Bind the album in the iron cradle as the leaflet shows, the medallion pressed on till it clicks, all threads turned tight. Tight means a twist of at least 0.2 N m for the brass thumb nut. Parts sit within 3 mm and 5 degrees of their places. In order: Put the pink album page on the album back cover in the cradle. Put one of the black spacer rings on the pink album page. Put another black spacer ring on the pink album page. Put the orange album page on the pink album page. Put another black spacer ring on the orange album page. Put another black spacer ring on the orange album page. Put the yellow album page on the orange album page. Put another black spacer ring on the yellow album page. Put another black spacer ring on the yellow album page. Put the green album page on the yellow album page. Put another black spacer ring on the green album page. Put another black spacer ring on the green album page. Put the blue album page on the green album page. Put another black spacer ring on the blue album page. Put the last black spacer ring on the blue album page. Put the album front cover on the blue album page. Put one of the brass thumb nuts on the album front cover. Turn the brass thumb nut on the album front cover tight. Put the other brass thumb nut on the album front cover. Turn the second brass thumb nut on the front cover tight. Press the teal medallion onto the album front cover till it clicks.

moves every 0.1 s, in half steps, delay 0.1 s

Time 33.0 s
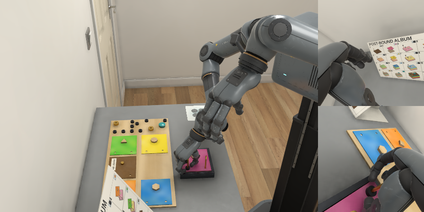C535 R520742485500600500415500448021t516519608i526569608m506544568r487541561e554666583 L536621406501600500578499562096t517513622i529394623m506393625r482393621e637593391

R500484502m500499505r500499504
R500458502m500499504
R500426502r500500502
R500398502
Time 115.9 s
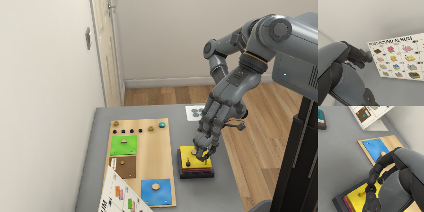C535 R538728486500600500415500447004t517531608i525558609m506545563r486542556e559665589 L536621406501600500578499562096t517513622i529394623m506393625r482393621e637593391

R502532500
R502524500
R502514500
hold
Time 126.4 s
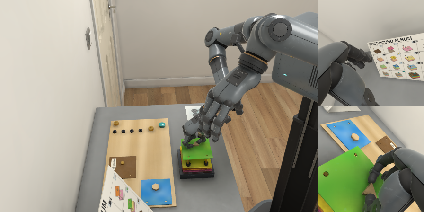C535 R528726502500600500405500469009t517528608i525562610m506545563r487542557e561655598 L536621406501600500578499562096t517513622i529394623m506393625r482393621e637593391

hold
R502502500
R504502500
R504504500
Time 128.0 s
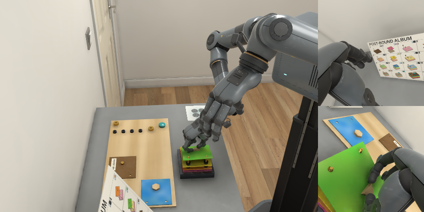C535 R529731502500600499405500469009t517528608i525562609m506545563r486543556e563658597 L536621406501600500578500562096t517513622i529394623m506393625r482393621e637593391

hold
hold
R500512502
R498514502
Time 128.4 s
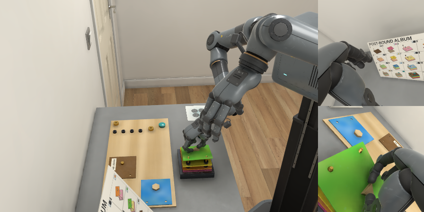C535 R529731502500600500405500469009t517528608i525562609m506545563r486543556e563658597 L536621406501600500578500562096t517513622i529394623m506393625r482393621e637593391

hold
R500512502
hold
R498512504
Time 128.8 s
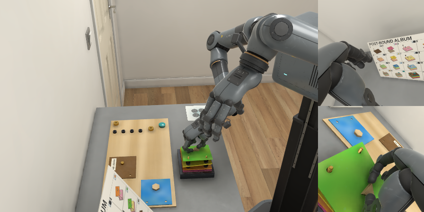C535 R528732502500600500405500469009t517528608i525562609m506545563r486543556e563659597 L536621406500600500578500562096t517513622i529394623m506393625r482393621e637593391

hold
R498512502
hold
hold
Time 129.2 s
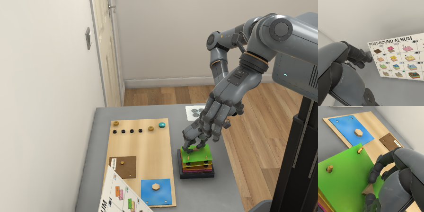C535 R528732502500600500405500469009t517528607i525562609m506545563r486543556e563659597 L536621406501600500578500562096t517513622i529394623m506393625r482393621e637593391

hold
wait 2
R498500500500500500500
hold
hold
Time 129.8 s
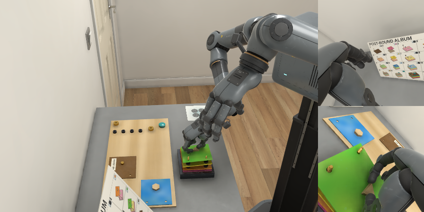C535 R528732502500600500405500469009t517528608i525562609m506545563r486543556e562658597 L536621406501600500578500562096t517513622i529394623m506393625r482393621e637593391

hold
R500500500
Rt503506498i499491495
hold
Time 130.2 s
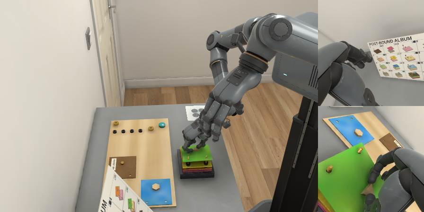C535 R528732502500600500405500469009t517528608i525561609m506545563r486543556e563658597 L536621406501600500578500562096t517513622i529394623m506393625r482393621e637593391

hold
hold
R500500500
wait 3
Rt502504498i500494497
Rt500501500i500499500
Rt500499500i500501500
Rt500498500i500502500
Rt500497501i500503500
Rt500497500i500503500
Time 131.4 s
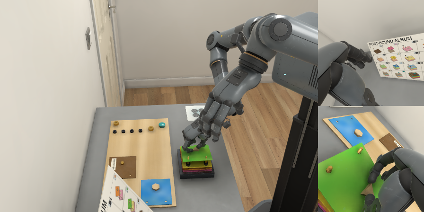C535 R528732502500600500405500469011t517526608i525563609m506545563r486543556e563658597 L536621406501600500578500562096t517513622i529394623m506393625r482393621e637593391

Rt500495500i500506500m500499503r500499503
Rt500497499m500499507r500498506
Rt500500499m500499509r500497507
Rr500498506
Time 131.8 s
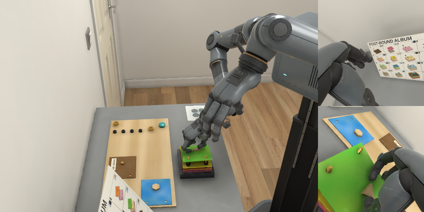C535 R528732502500600500405500469018t517522608i526568609m506543568r487541560e563658597 L536621406501600500578499562096t517513622i529394623m506393625r482393621e637593391

Rm500501505r500500505
hold
hold
Rm500500501r500500501
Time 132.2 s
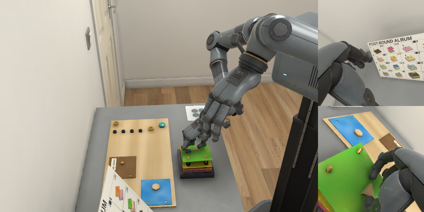C535 R528732502500600500405500469017t517523607i526569609m506544574r487541566e563658597 L536621406501600500578499562096t517513622i529394623m506393625r482393621e637593391

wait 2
Rt501502501i500498500
Rt500505501i499495500
hold
Ri500495500
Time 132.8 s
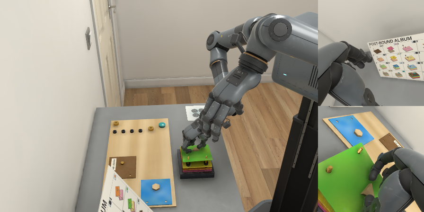C535 R528732502500600500405500469011t517527608i526565609m506544575r487540566e563658597 L536621406501600500578499562096t517513622i529394623m506393625r482393621e637593391

Ri499495500
Rt500501500i499495500
Rt500499499i500499499
Rt501501498i500498498
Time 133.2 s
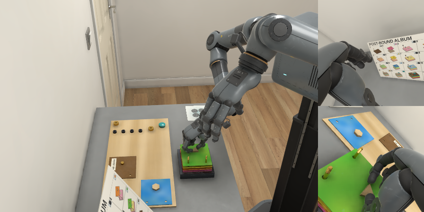C535 R528732502500600500405500469009t517528608i525562610m506544575r487540566e563658597 L536621406501600500578499562096t517513622i529394623m506393625r482393621e637593391

Rt501504497i500495497m500500497r500500497
Rt501507497i499493497
Rm500500497
Rt501508497i499491496m500500497r500500497
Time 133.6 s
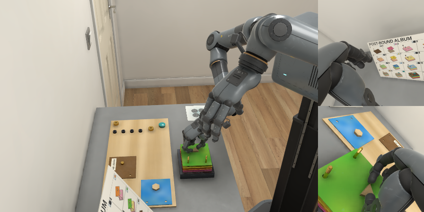C535 R528732502500600500405500469009t517528608i525562609m506544572r487540564e563658597 L536621406501600500578499562096t517513622i529394623m506393625r482393621e637593391

Rm500500497
Rm500500497r500500497
hold
Rm500500497r500500497
hold
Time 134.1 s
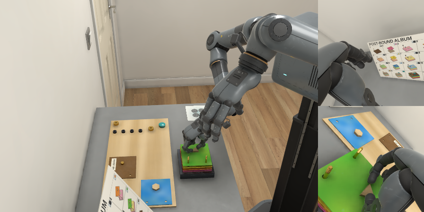C535 R528732502500600500405500469009t517528608i525562609m506544568r487540560e563658597 L536621406501600500578499562096t517513622i529394623m506393625r482393621e637593391

hold
R500502500t501504498i500495498
R500506500t500501500i500499500m500500501r500500501
R500508502t500499500i500501500
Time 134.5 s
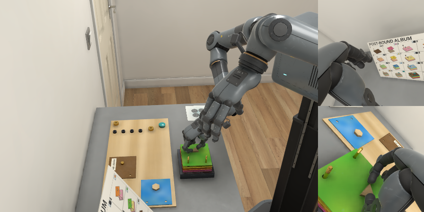C535 R528732502500600500405500469009t517528608i525562609m506544566r487540558e563659597 L536621406501600500578500562096t517513622i529394623m506393625r482393621e637593391

R500508502t500498500i500502500
Rt500497500i500503500
Rt500496500i500504500
Rt500492500i501509500m500500503r500500503
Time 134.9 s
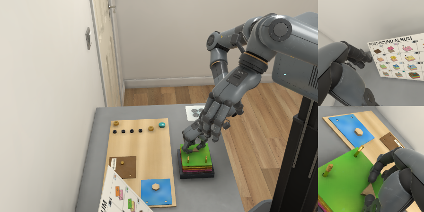C535 R528733502500600500405500469013t517525608i526565609m506544567r487540559e563659597 L536621406501600500578499562096t517513622i529394623m506393625r482393621e637593391

Rt500495500i501507500m500500505r500500505
Rt500498500m500500506r500500506
hold
R500490500m500500503
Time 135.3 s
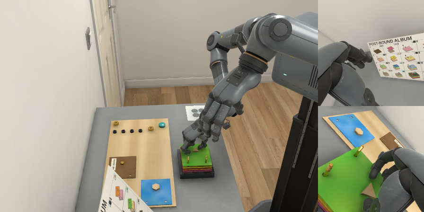C535 R528733502500600500405500469021t517520608i526571609m506544572r487540565e563659597 L536621406501600500578500562096t517513622i529394623m506393625r482393621e637593391

R500468500r500500501
R494444504r500500501
R478426515
R455430531502498500500e475418527
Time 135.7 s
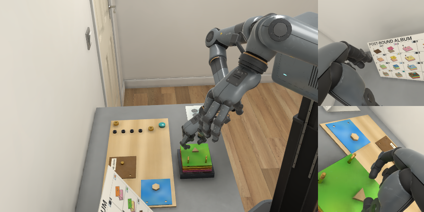C535 R526722504500600500405500469020t517521608i526572609m506544574r487540566e561652600 L536621406501600500578499562096t517513622i529394623m506393625r482393621e637593391

R429458548502494500500e477402527
R412484557500494500500e485406520
R404496561498494500500
R402500563500492500500
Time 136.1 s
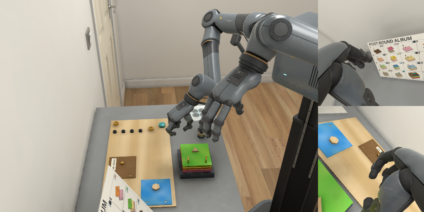C535 R508716515500600500407500464020t517521608i526572609m506544574r487540566e557632604 L536621406501600500578500562096t517513622i529394623m506393625r482393621e637593391

R404500563500490500500
R404500561500490502500
R404500561500492502500
R404500561500492500500
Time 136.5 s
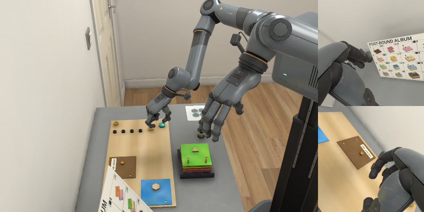C535 R490716527500600500409500458020t517521608i526572609m506544574r487540566e555624604 L536621406501600500578500562096t517513622i529394623m506393625r482393621e637593391

R404502563500490500500
R404508561500490502500
R404516561500492502500
R410530559500492500500
